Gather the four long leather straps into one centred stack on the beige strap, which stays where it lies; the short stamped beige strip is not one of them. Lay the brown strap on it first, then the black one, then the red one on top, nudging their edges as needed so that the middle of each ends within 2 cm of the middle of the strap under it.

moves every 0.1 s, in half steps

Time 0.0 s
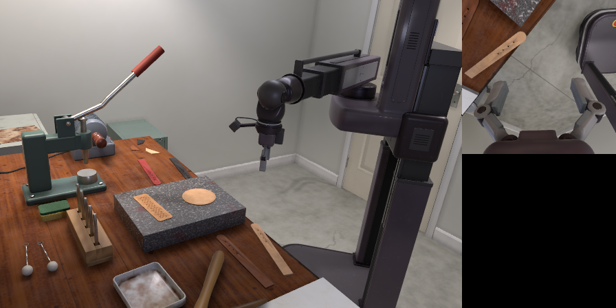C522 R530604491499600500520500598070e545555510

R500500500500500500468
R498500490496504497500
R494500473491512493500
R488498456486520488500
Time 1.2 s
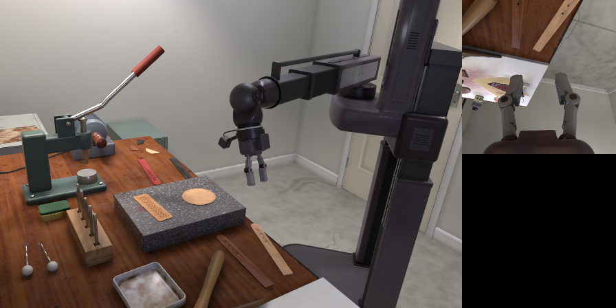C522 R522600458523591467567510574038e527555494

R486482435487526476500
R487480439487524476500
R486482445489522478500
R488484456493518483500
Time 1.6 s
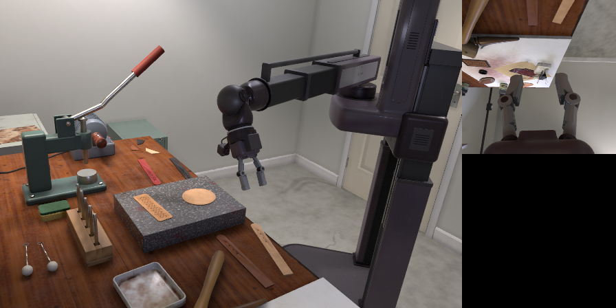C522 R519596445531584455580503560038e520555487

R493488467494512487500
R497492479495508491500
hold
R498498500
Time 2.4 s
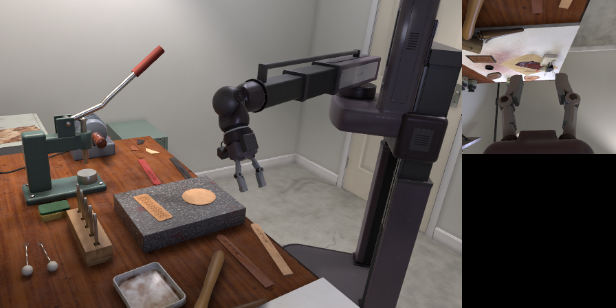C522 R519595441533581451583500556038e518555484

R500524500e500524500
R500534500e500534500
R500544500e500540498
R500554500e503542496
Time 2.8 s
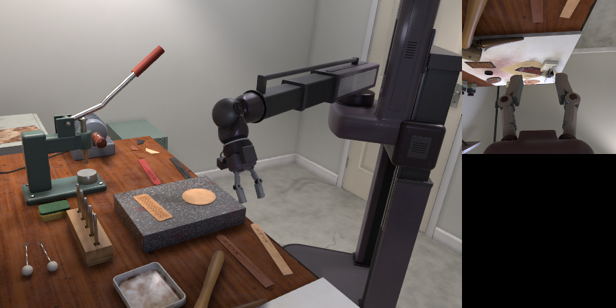C522 R519603441532581451583500556038e518562484

R500556500e503544496
R500554500e500542498
R500550502e500542500
R500552500e500542498
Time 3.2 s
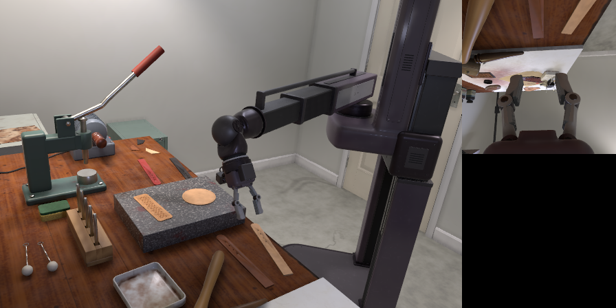C522 R519613441532582452583500556038e518572484

R500552500e500542498
R500550500e500542500
R500552500e500542500
R500552500e500542498
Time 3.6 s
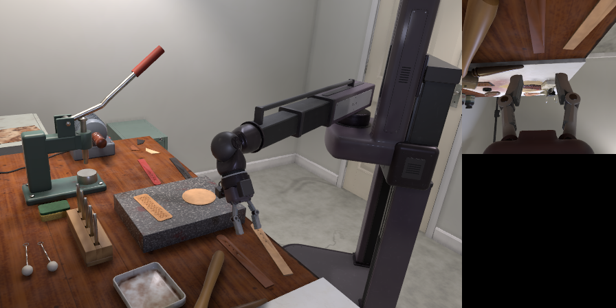C522 R519623441532582452583500556038e518582484

R500552500e500542498
R500550500e498542500
R500552500e500542498
R500552500e500542498
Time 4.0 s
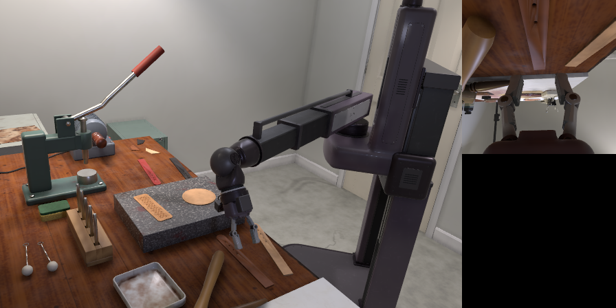C522 R519633441532582452583500556038e519592484

R500548500e498542500
R498538502e495542503
R498524502e495528503
R500508500
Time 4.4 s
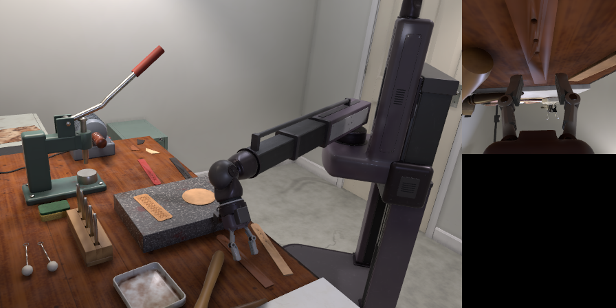C522 R519640441533581451583500556038e518601484

hold
hold
hold
R500506502506500503500
R498512502511500506500
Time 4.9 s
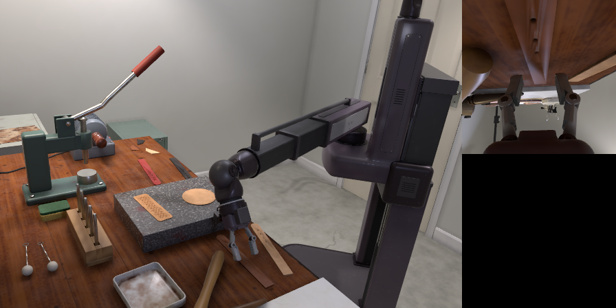C522 R519641442532582452583500556038e518601484

R498512500511500508500
R500510500509500507500
R502506502
R500504502504500503500
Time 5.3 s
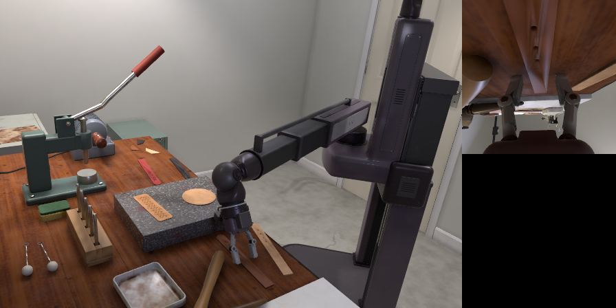C522 R519643442528586458583500556038e520601481

hold
hold
R500500500500500500479
hold
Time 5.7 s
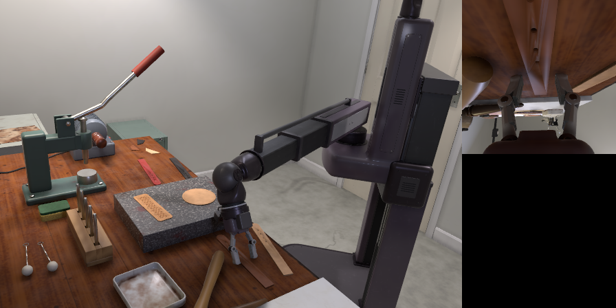C522 R518643442527587459583500556037e520601481

hold
hold
hold
hold
hold
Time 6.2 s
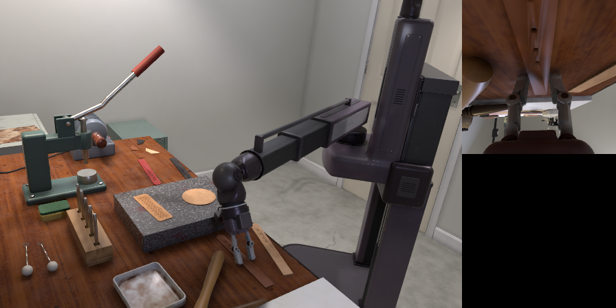C522 R518643442527587459583500556024e520601481

R500500500500500498490
hold
hold
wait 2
R500496500
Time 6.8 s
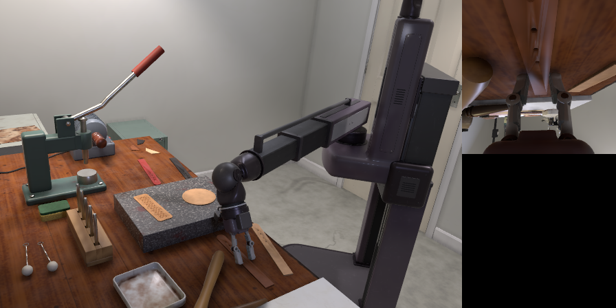C522 R518643442528587459583500556024e520601481

R500484500e502484502
R500470500e502470500
R500466500e502468500
R500478500e502478500
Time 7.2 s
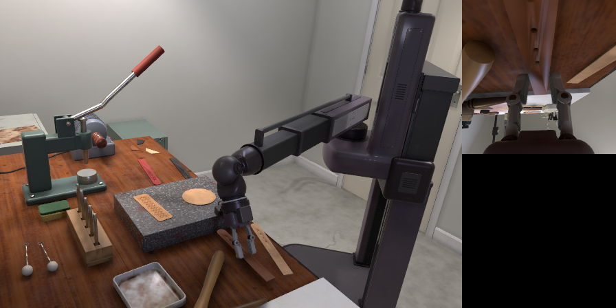C522 R518638442528587459583500556024e520596481

hold
hold
hold
hold
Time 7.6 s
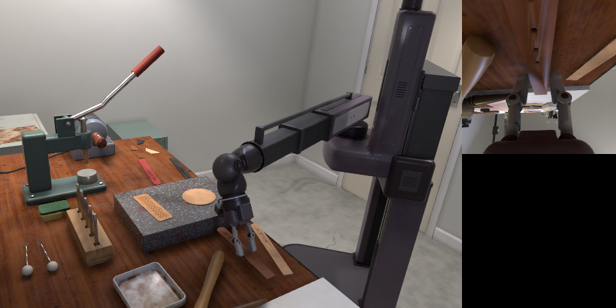C522 R519637442528587459583500556024e520595481

R512500512500506500500
R529500525500514500500
R545498537500518502500
R550500542500520502500
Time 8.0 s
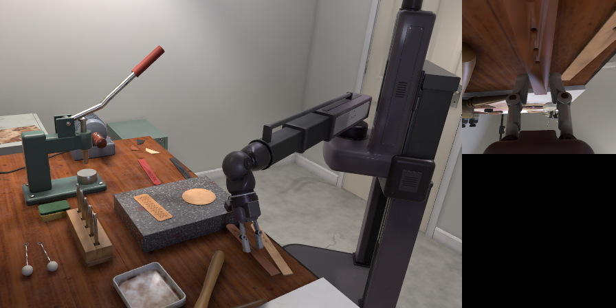C522 R524637446524587457588500548024e527595487

R551500540500520500500
R545500535500518498500
R534500527500514500500
R523500520500510500500
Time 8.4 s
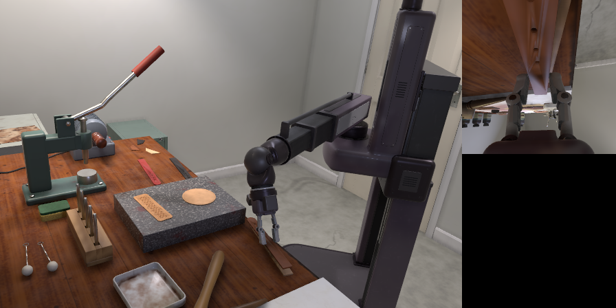C522 R534637454518587453593500536024e540595497

R513500510500506500500
hold
hold
hold
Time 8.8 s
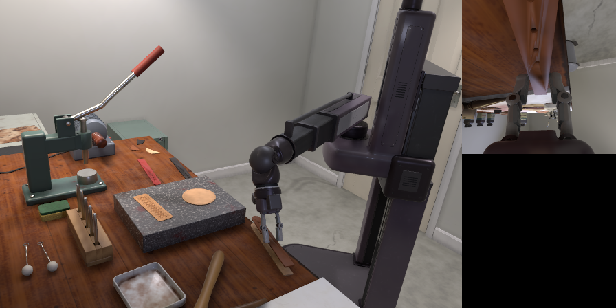C522 R536637455516587453594500533024e542595498

hold
R500508500e500510500
R500522500e500522500
R500528500e500528500
R500522500e500522500
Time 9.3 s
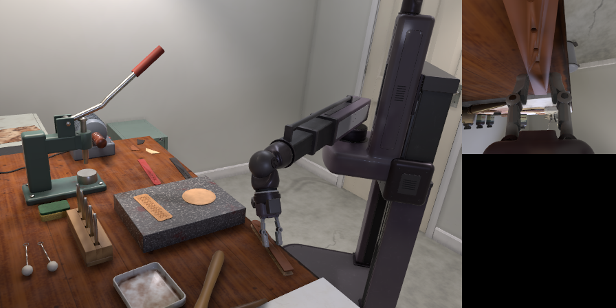C522 R536641455517587453594500533024e542599498

hold
hold
hold
R498500500500500500514
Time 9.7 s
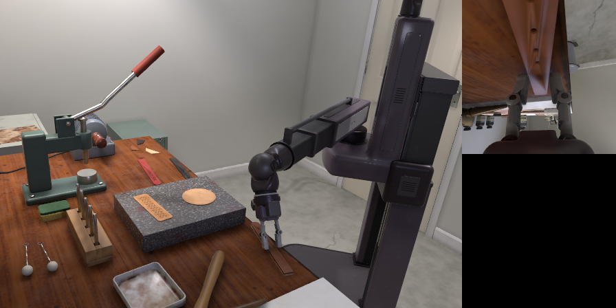C522 R536642455517587453594500533024e542600498

hold
hold
hold
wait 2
R500498500
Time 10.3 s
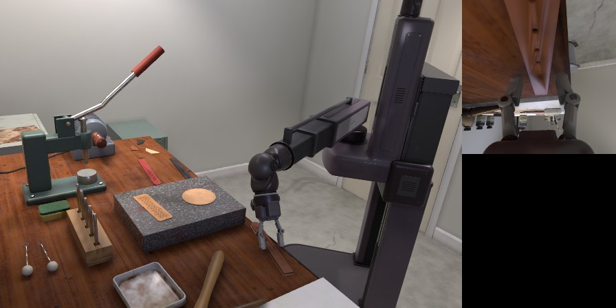C522 R536642455517587453594500533038e542600498

R500486500e500486500
R500468500e500470500
R500454500e500458502
R500446500e499456504
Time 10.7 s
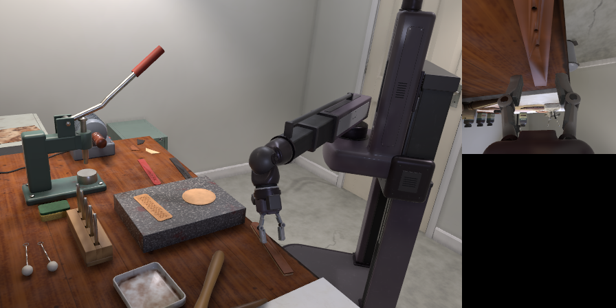C522 R536636455517587453594500533038e542594498

R500444500e499456506
R500448500e499458504
R500456500e500458498
R500474500e501470496
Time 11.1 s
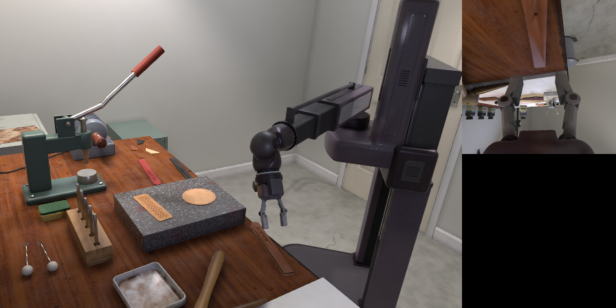C522 R536626455517586452594500533038e542584498

hold
hold
hold
hold
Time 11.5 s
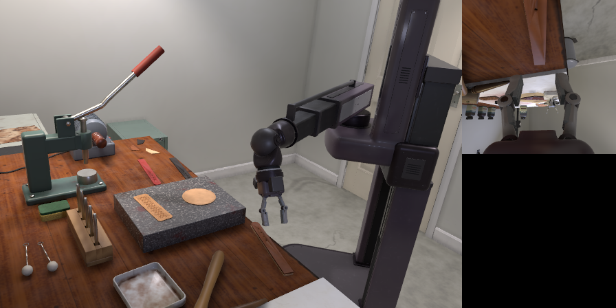C522 R536625455517587453594500533038e542583498

R484498524497502508500
R466498550495504517500
R451498571496506528500
R443500582497506534500
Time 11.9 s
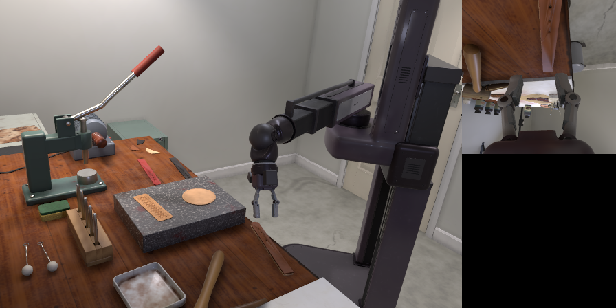C522 R529625465505587450594512531038e542582508

R440500588501506536500
R440498590505506537500
R438498590511508536500
R438500590515508533500
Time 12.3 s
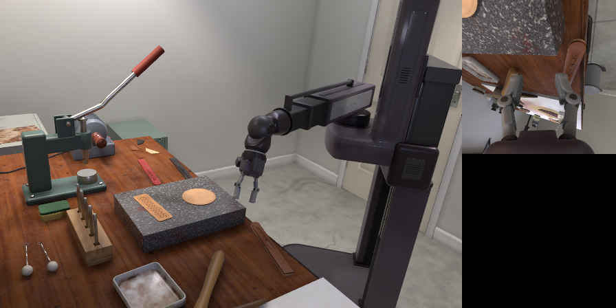C522 R516625485479586454589537527038e542583525

R440500590520508531500
R440498590524508530500
R440498588526508526500
R440498588531508521500
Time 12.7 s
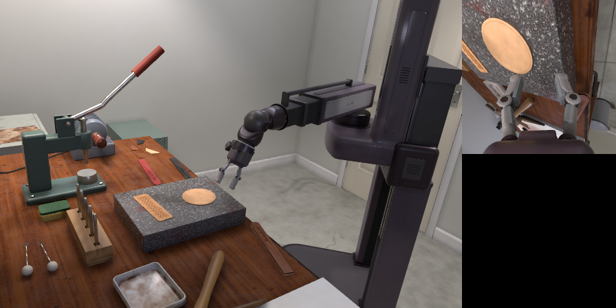C522 R503624504458585469581550530038e541583537

R440500588534508517500
R442500588534506513500
R442500588535508509500
R442498588538508506500
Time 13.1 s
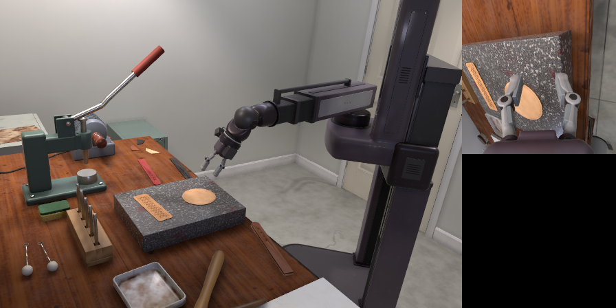C522 R490624524448585494578550539038e534583543

R444498587538508502500
R444498587537508495500
R444498587536508491500
R444498587534508487500
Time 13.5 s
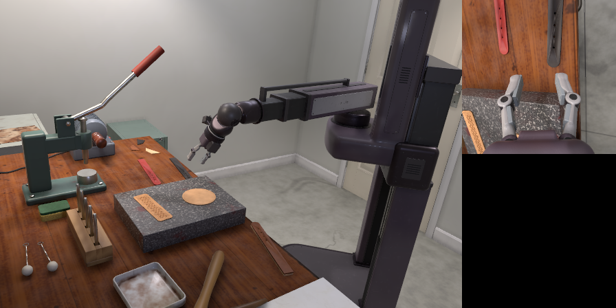C522 R478624543451585520581536547038e522583548

R444498587533508483500
R447498585532508478500
R450498577526508478500
R455498568521508479500
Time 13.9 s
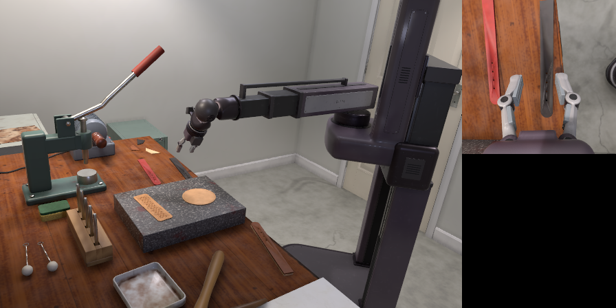C522 R467624562465584541587513547038e505583554

R466498551515506482500
R476498537510504485500
R489498519
hold
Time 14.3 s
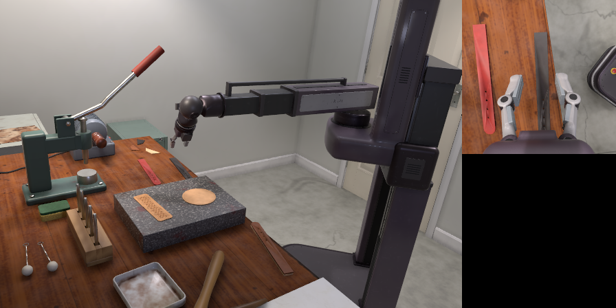C522 R462624571475584549589500545038e496583558

hold
hold
R498500500
R498510500e498510500
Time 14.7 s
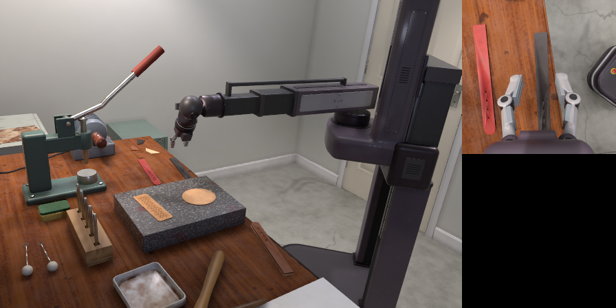C522 R462624571475584549589500545038e496583558

R500526500e500526500
R500542500e500538502
R500550500e497544504
R500554500e497544504
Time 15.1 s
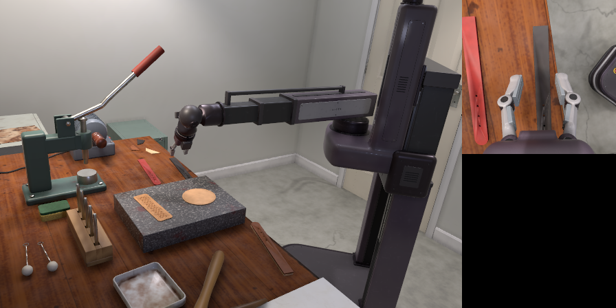C522 R462633571476584548589500545038e495590558

R500552500e498542502
R500544500e500542498
R500530500e501532496
hold
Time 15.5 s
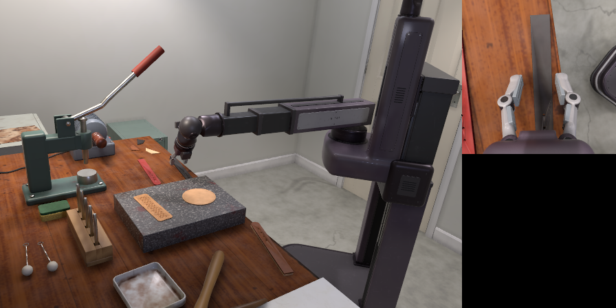C522 R462641571475584549589500545038e496599558

hold
hold
hold
R502504500494500497500
R506510499489500494500
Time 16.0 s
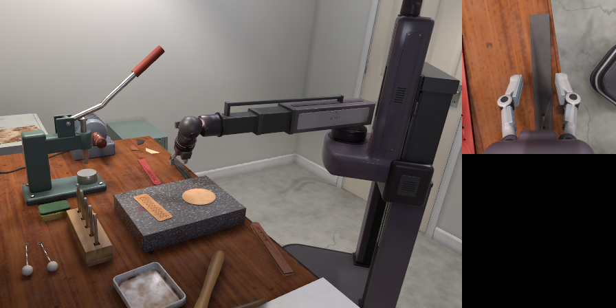C522 R462641571476585547589500545038e495599558

R506510499489500494500
R502510498491500495500
R500508500493500495500
hold
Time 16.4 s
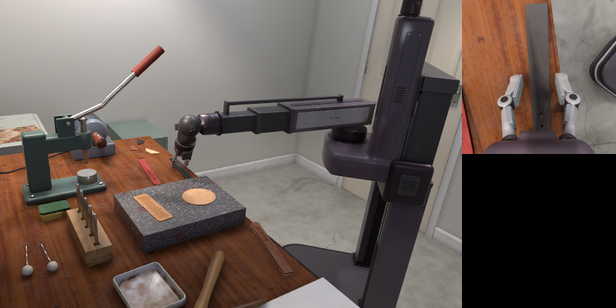C522 R463643570480589541589500545038e495599561

hold
hold
R500500500500500500479
hold
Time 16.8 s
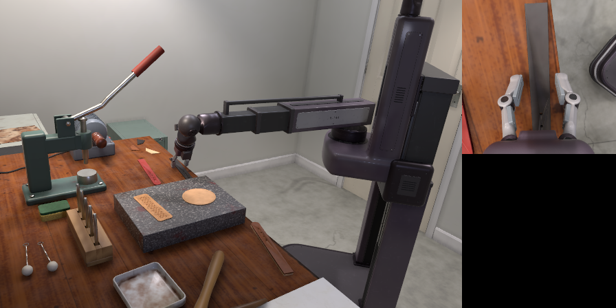C522 R463643570480589540589500545035e495599561

hold
hold
hold
hold
hold
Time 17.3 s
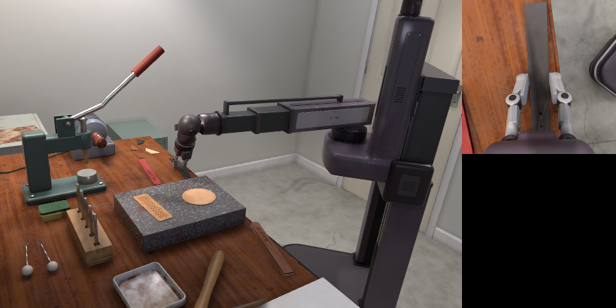C522 R463643570480589540589500545024e495599561

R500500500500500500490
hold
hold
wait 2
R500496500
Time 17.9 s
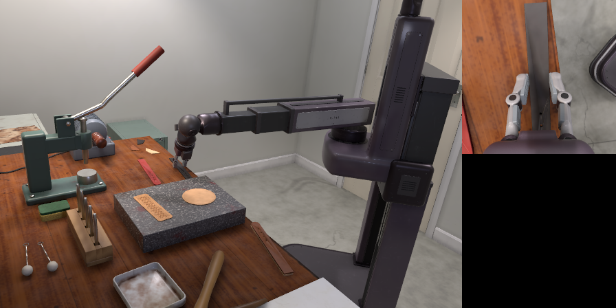C522 R463643570480589540589500545024e495599561

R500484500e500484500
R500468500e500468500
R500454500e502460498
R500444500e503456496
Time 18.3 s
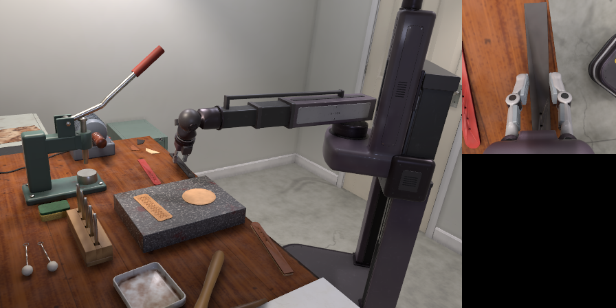C522 R463637570480589541589500545024e495593561

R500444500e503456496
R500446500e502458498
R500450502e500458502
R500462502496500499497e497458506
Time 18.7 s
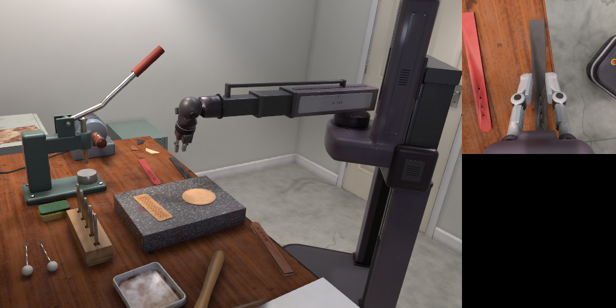C522 R463626570479589542589500545014e495583561

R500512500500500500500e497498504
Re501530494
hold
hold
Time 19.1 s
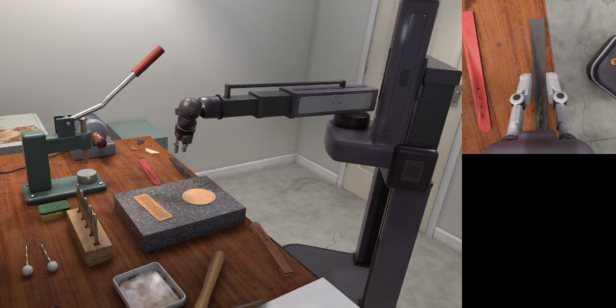C522 R463628570479589542589500545017e495585561

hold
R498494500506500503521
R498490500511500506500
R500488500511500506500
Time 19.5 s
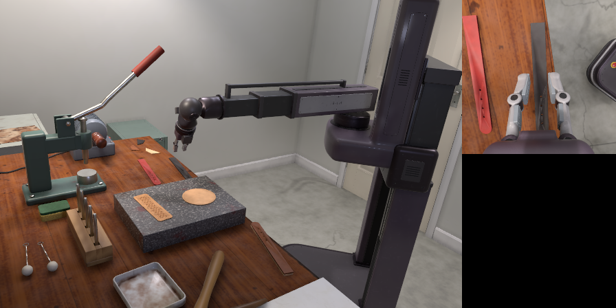C522 R463627570478586545589500545026e495585559

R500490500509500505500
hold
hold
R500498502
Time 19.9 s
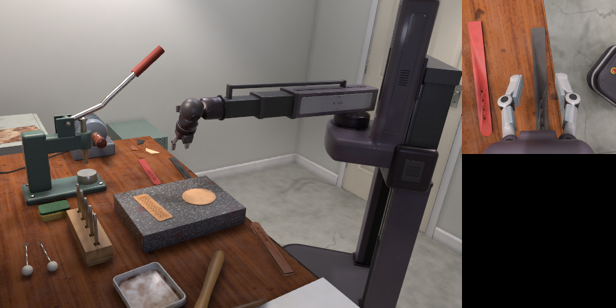C522 R463626570475584549589500545038e496585558

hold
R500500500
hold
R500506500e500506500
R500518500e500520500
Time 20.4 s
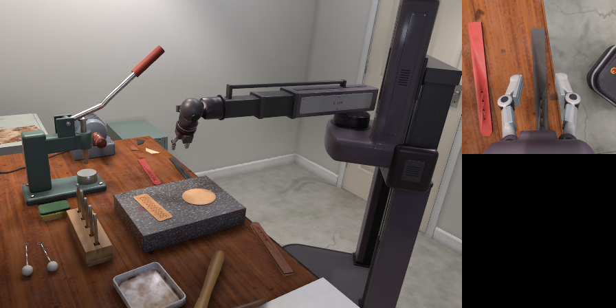C522 R463626571476584549589500545038e496585558

R500534500e500532500
R500546500e500542502
R500552500e500544502
R500548500e500544500
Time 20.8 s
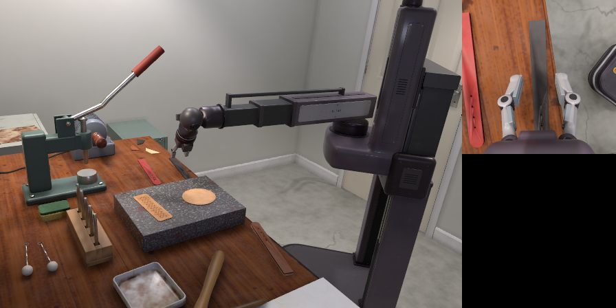C522 R463635571476584548589500545038e496593558

R500538500e500540498
R500520500e500524498
hold
R500498500
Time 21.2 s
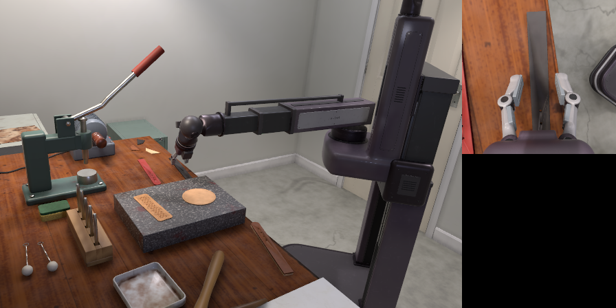C522 R463640571476584549589500545038e496599558

hold
hold
R498506502494500497500
R497512504489500494500
